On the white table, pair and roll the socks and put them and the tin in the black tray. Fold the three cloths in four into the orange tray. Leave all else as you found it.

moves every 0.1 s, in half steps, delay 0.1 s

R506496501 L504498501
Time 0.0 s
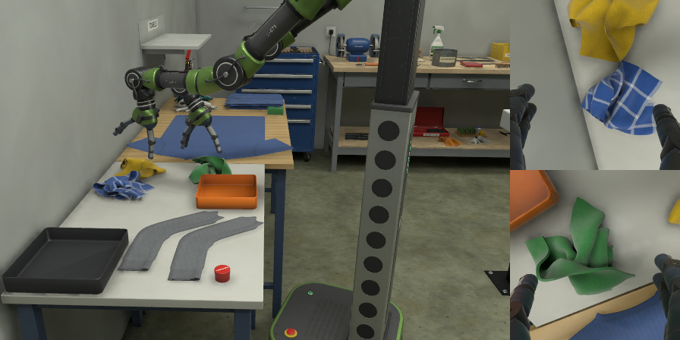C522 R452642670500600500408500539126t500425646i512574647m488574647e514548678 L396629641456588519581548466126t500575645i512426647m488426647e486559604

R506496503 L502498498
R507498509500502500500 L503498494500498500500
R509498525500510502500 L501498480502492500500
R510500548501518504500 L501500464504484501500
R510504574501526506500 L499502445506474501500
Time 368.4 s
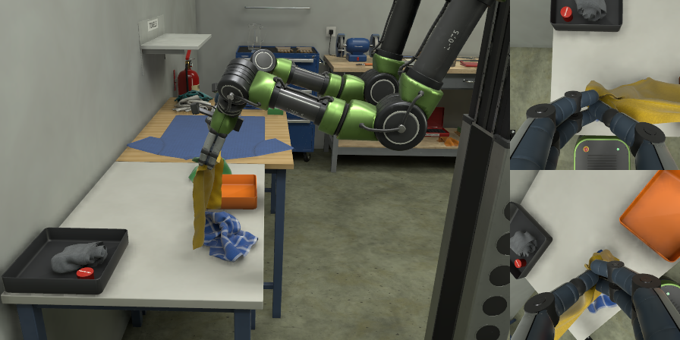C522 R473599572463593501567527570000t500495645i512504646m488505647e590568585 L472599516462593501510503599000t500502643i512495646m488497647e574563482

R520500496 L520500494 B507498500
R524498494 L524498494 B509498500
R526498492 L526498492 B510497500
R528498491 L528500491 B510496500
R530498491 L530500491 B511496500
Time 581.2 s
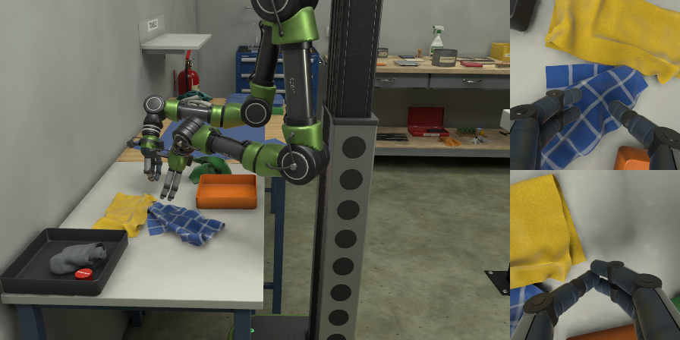C522 R415654622500600500519500598000t500496643i512504646m488505646e504596632 L435645574466594500485494599030t500524645i512477647m488477647e530596512

R532516479
R520508488
hold
hold
hold
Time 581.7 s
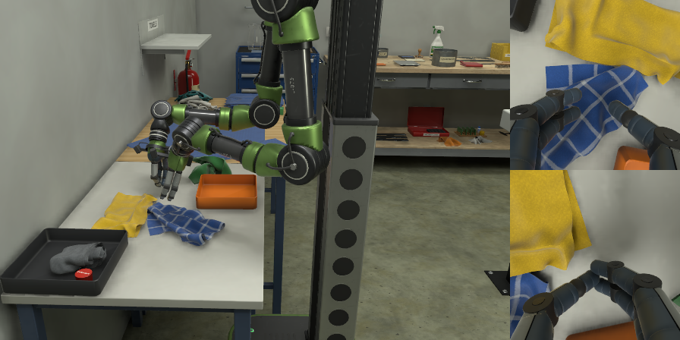C522 R421657618500600500519500598000t500496643i512504646m488505646e510597631 L435645574466594500485494599030t500524645i512477647m488477647e530596512

R500500496
R500502492
R496506480
R491512466
R487518456
R487526450
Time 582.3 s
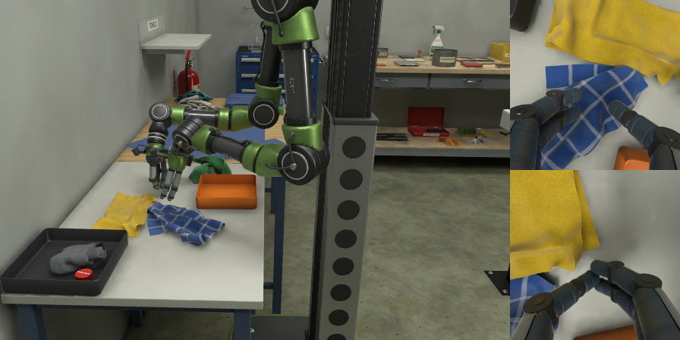C522 R419659615500600500519500598000t500496643i512504646m488505646e509597631 L435645574466594500485494599030t500524645i512477647m488477647e530596512

R489530458
R494530470
R498524484t500499500
R500516492t500503499i500497499m500497499
Rt500511495i500491496m500492496
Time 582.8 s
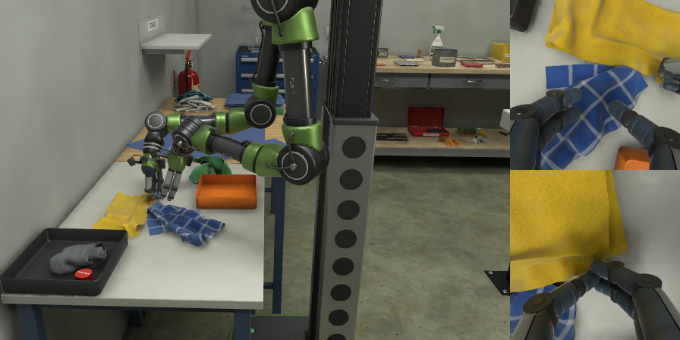C522 R417665608500600500519500598000t500496643i512504646m488505646e506596630 L435645574466594500485494599030t500524645i512477647m488477647e530596512

Rt500517490i500485493m500486493
Rt500516491
Rt500515492m500488494
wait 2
R502500500
R502502500t500515492i500486493
R502504500
R502506500
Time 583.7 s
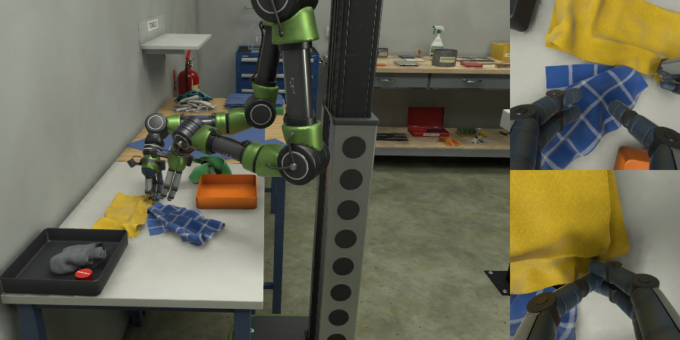C522 R417666608500600500519500598000t500500642i512502645m488503645e506596630 L435645574466594500485494599030t500524645i512477647m488477647e530596512

R502506500
hold
hold
hold
hold
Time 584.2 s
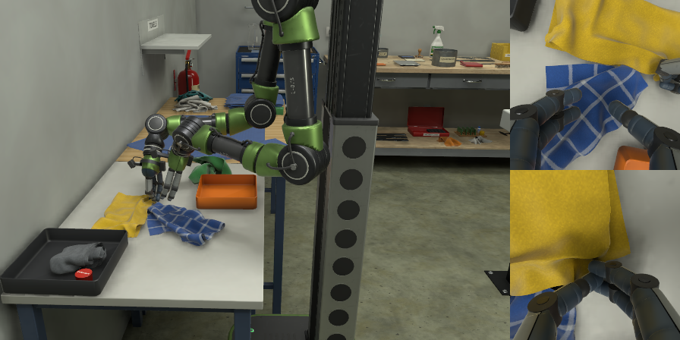C522 R417666608499600500519500598000t500501642i512501645m488503645e506596630 L435645574466594500485494599030t500524645i512477647m488477647e530596512

R502502500
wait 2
R502502502
R500500506498498498500
R498500512
R498500516
R498502516
R498502516
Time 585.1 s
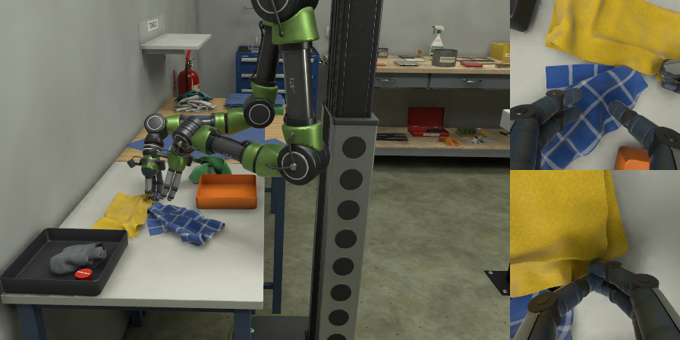C522 R417666609500600499518501598000t500500642i512501645m488503645e505596630 L435645574466594500485494599030t500524645i512477647m488477647e530596512

R496500516
R496500518
R496500518
R498500518
R498500516
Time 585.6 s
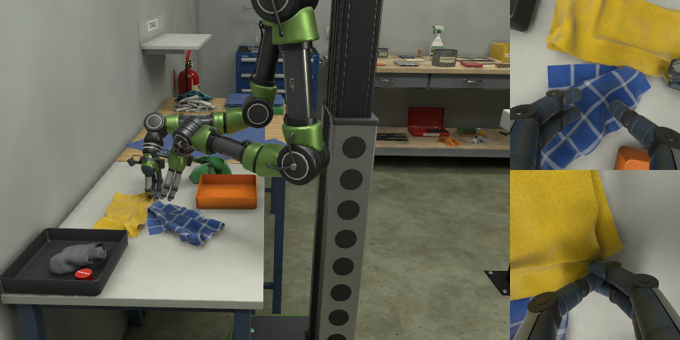C522 R416666612500600499518501598000t500500642i512501645m488503645e504596630 L435645574466594500485494599030t500524645i512477647m488477647e530596512

R498500516
R498500516
R498502516
R498502514
hold
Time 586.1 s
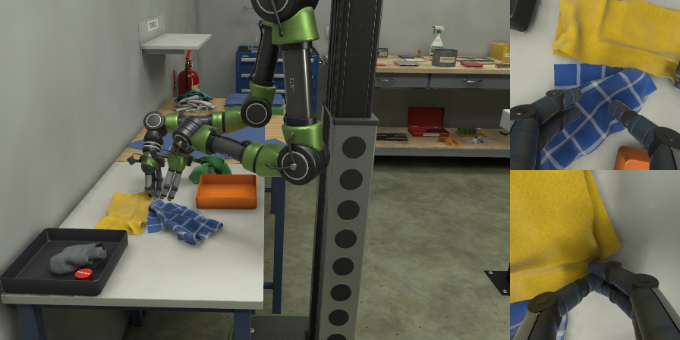C522 R415666616500600499518501598000t500500642i512501645m488503645e503596631 L435645574466594500485494599030t500524645i512477647m488477647e530596512

hold
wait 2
R502498500
R500494500502502500500
R496484498
R490476496
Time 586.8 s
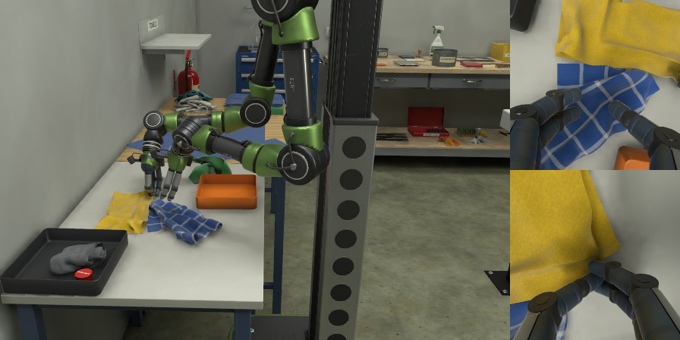C522 R415666617500600500518500598000t500500642i512501645m488503645e503596631 L435645574466594500485494599030t500524645i512477647m488477647e530596512

R476474492
R462478489
R450482487
R442488485
R442496485
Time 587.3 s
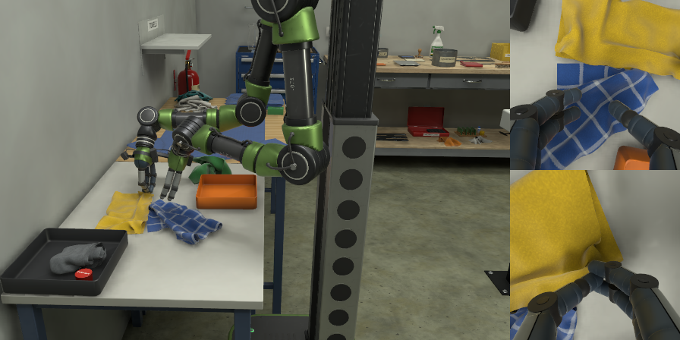C522 R409662616501600500519500598000t500501642i512501645m488503645e498595631 L435645574466594500485494599030t500524645i512477647m488477647e530596512

R446504487
R460512491
R472518494
R486518496
R494512498
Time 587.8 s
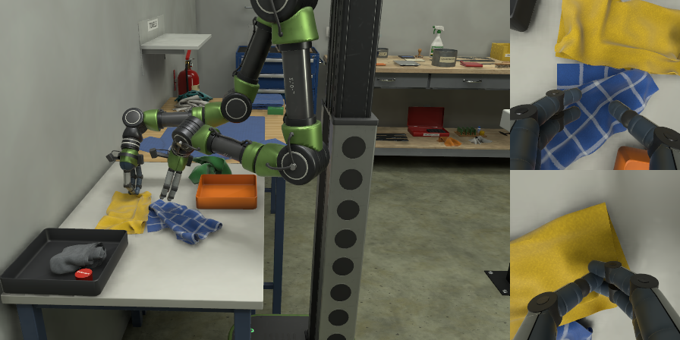C522 R398663613501600500519500598000t500501642i512501645m488503645e486592630 L435645574466594500485494599030t500524645i512477647m488477647e530596512

R500508500
hold
hold
hold
hold
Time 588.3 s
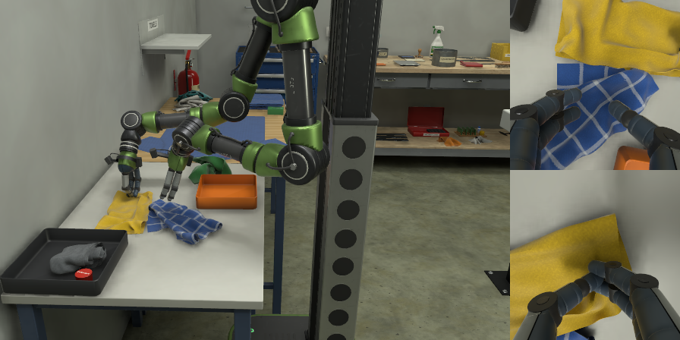C522 R397665613501600500519500598000t500501642i512501645m488503645e485591630 L435645574466594500485494599030t500524645i512477647m488477647e530596512

hold
R502500500
R502502500
R502504500
hold
R502502500
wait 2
R502500500
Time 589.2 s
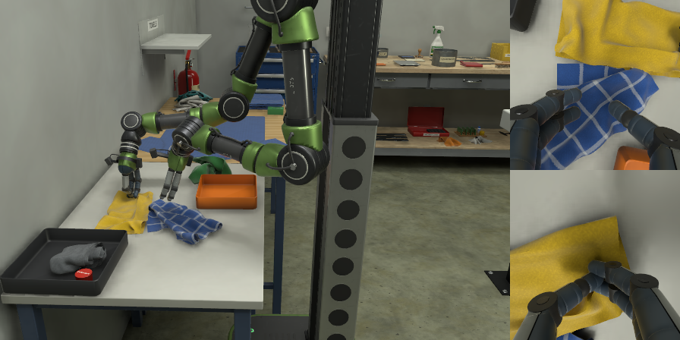C522 R397666613501600500519500598000t500501642i512501645m488503645e485591630 L435645574466594500485494599030t500524645i512477647m488477647e530596512

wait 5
R502500500
R504500506500500502500
R506502512
R508500518
R510500520
R510502520
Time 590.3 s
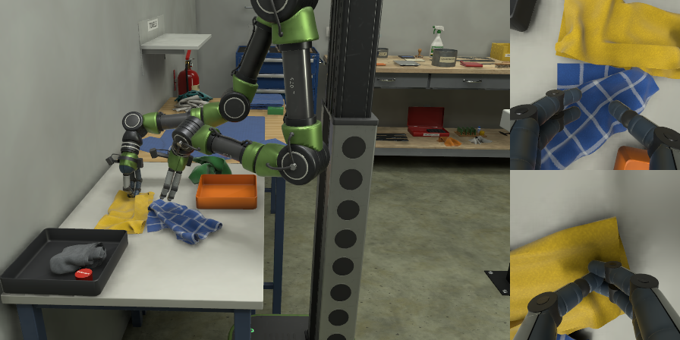C522 R398666615500600500519500598000t500501642i512501645m488503645e486591631 L435645574466594500485494599030t500524645i512477647m488477647e530596512

R510502520
R510502520
R510502520
R510502520
R508502522
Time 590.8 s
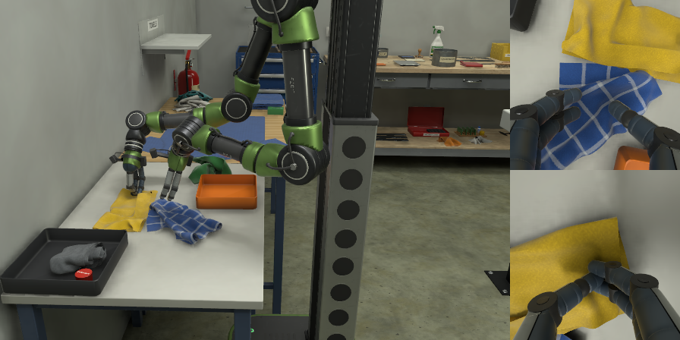C522 R400666619500600500519500598000t500501642i512501645m488503645e488592632 L435645574466594500485494599030t500524645i512477647m488477647e530596512

R508502522
R510502522
R510502520
R510502518
R508502514
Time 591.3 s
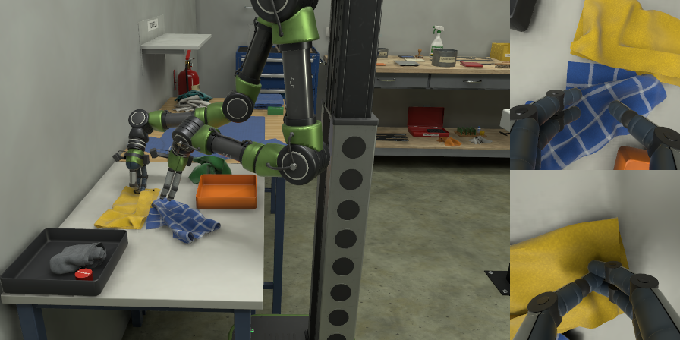C522 R401666623500600500519500598000t500501642i512501645m488503645e489592633 L435645574466594500485494599030t500524645i512477647m488477647e530596512

hold
hold
hold
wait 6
R502498500t500511493i500490494m500492495 L500500496t500506500i500494500m500494500
R502492500t500496499i500503498m500504499 L498500492
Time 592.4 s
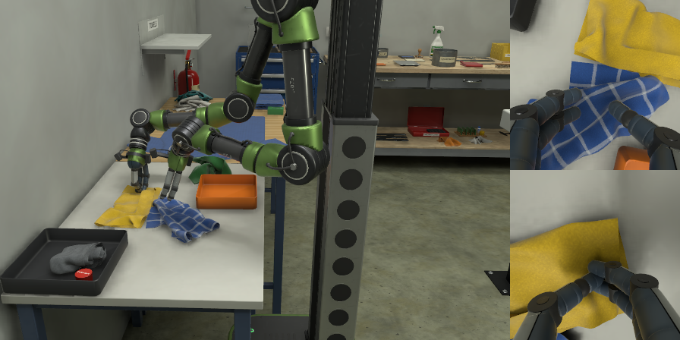C522 R402666625500600500519500598000t500500642i512501645m488503645e490593633 L435645574466594500485494599030t500524645i512477647m488477647e530596512

R502480498t500481503i500518501m500517502 L490500482500500496500
R498464496t500479503i500517501m500521502 L482500472498502494500
R494452488502498500500t500478504i500518502 L471500458498502490500
R488446478502494500500t500487501i500512501 L467502451498504490500
R481448466500490500500 L463502445500504488500
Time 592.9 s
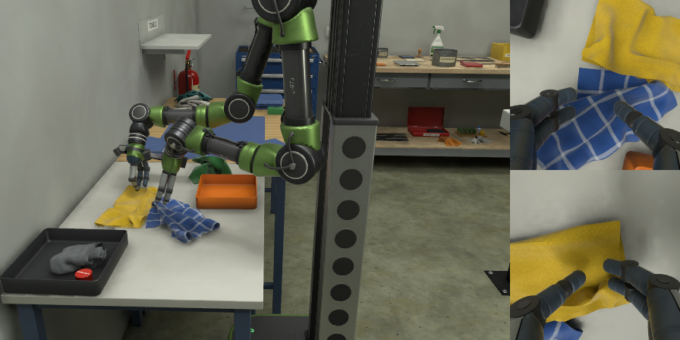C522 R401660624500600501518499598025t500479645i512519646m488523646e490593633 L431646569470595500486495599041t500530645i512471647m488471647e529596514

R475452456500488500500t500497500m500501500 L461502443500504488500
R473454450500488500500 L461504443498504488500
R471456450500488500500 L461504445498502488500
R473460454500488500500 L467504449498502488500
R479466460500488500500 L471500456498502490500
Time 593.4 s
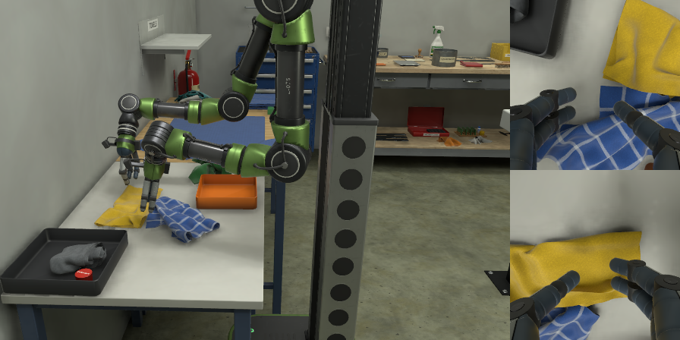C522 R395650614500600501509499600034t500474645i512525647m488525647e483590630 L422647556479598500488497599042t500530645i512471647m488471647e520597519

R486476472 L482500470
R492484484 L488500482
R498490494498498500500 L496500492500500498500
hold
R502498500
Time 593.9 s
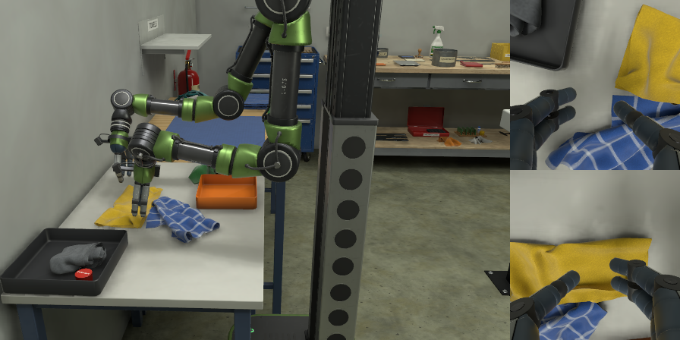C522 R393646610500600501505499600034t500474645i512525647m488525647e481589629 L420647552482598500489498599042t500530645i512471647m488471647e517597520

hold
hold
R502504500 L502504500
R502516500e496516500 L502516500e498518500
R502532500e496532500 L502532500e498534500
R502540500e496544500 L502540500e498546500
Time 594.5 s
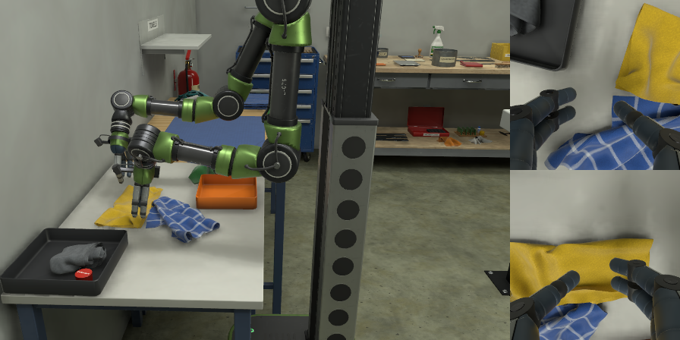C522 R393648610500600500505500600034t500474645i512525647m488525647e480590629 L420649552483598500489498599042t500530645i512471647m488471647e516598520

R502532500e496536500 L502532500e498538500
R502518500e496520500 L502518500
hold
hold
hold
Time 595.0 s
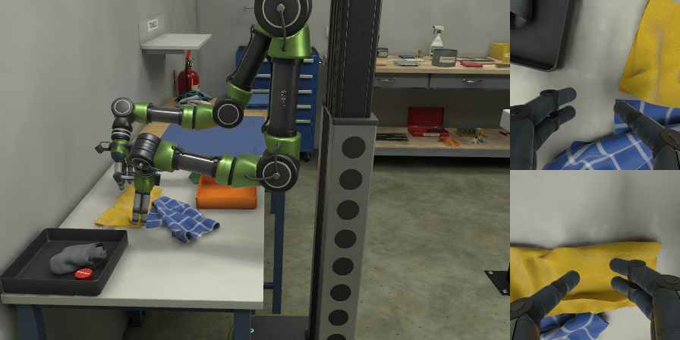C522 R393653610500600500505500600034t500474645i512525647m488525647e480596629 L420654552483598500489498599042t500530645i512471647m488471647e517604520

hold
hold
R500500496 Lt500499500i500501500m500501500
R500500492500500498500 L498500502500498500500t500495499i500505499m500504499
R496500478502500496500 L496502510500492498500t500497500i500503500m500503500
R491502466502500494500 L492502516500484496500t500495499i500505499m500504499
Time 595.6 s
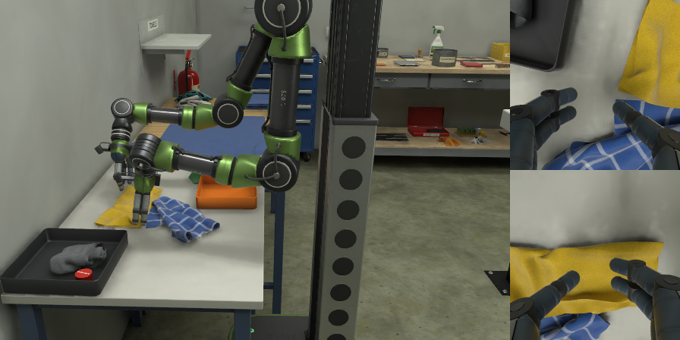C522 R393654609500600500505500600034t500474645i512525647m488525647e480596629 L419654552483598500488498599037t500527645i512473647m488473646e516604520

R485506450502500494500 L488504522500478494500t500501500i500501500m500500501
R481508440502500492500 L484506526500474492500t500501500i500499500m500500501
R481508434502500492500 L484508530500472492500t500502501i500499500m500499500
R481508432502500492500 L483506532500472492500i500499500
R481508432502500492500 L485508532500470492500
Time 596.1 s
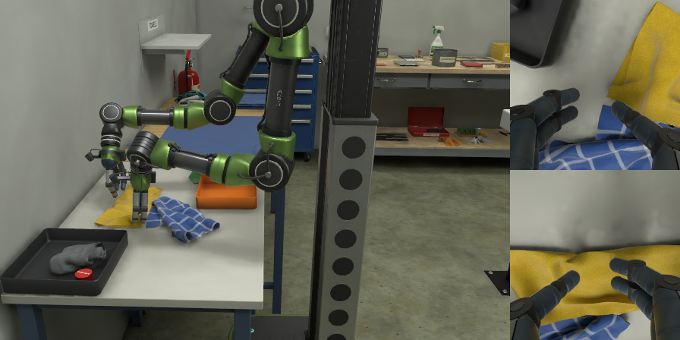C522 R389655598506600502505498600034t500474645i512525647m488525647e473592625 L416656557488599497472499596036t500527645i512474646m488474647e513604521

R483508432502500492500 L482506530500470492500
R485510432502500492500 L485508532500472492500
R489512432 L483508532500476494500
R493514432500500496500 L485512536500480496500
R497516432 L485514536500486498500
